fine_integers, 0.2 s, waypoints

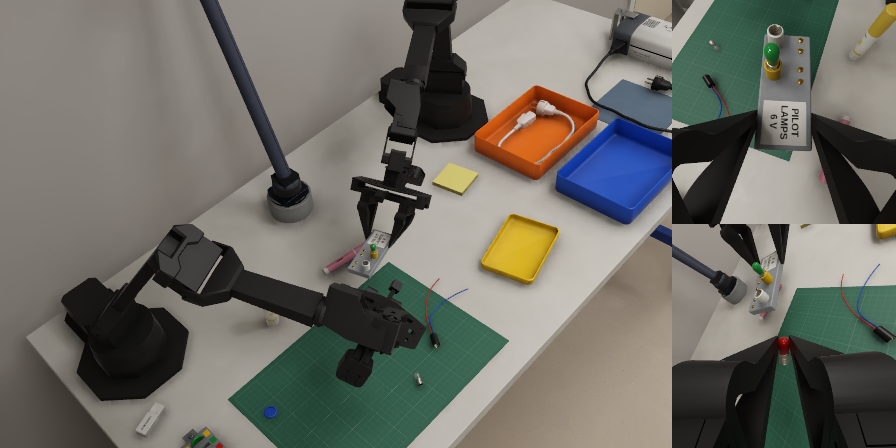R 414 -151 146, -64 47 -61, 77 41 -48, 9. L 307 -22 124, 18 -57 -80, -96 -28 -2, 45. Camera 987 -656 1109, -56 44 -71, 70 71 -11
41440,-15137,14563,-13439,-17761,77,947,30704,-2225,12401,21385,-16174,7190,4492

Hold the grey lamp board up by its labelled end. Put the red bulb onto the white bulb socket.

40390,-14331,15640,-11437,-17501,-985,0,30697,-2215,12408,21378,-16164,7206,3492
